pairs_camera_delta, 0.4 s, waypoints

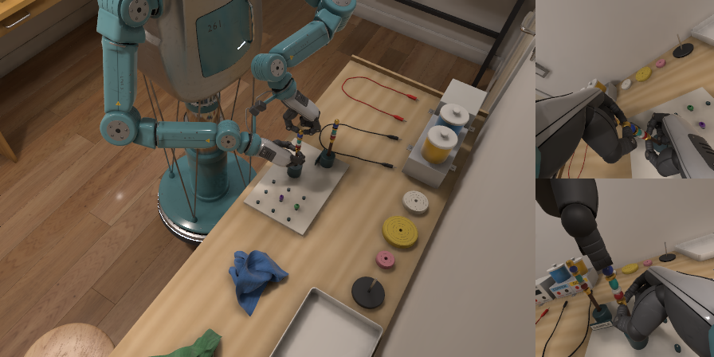R 92 -76 1332, 67 -10 73, 59 67 -45, 1, tips 18 34 106, 19 55 108, 6 45 62. L 92 -125 1265, -5 59 81, -98 -19 8, 2, tips 18 -34 106, 18 -58 107, 6 -43 71. Base. Camera 1133, 5 -59 -81

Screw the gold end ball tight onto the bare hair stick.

R: position x=+0 y=-1 z=+1 grip=-1 thumb thumb_x=+1 thumb_y=+7 thumb_z=-3 index index_x=+2 index_y=-7 index_z=-4 middle middle_x=+0 middle_y=+0 middle_z=+0 | L: position x=+2 y=+0 z=+0 rotation rx=-2.2 ry=+28.1 rz=+38.8 grip=-2 thumb thumb_x=+0 thumb_y=-9 thumb_z=-5 index index_x=+2 index_y=+9 index_z=-5 middle middle_x=+0 middle_y=+0 middle_z=-4 | base forward=+0 left=+0 turn_left=+0.0
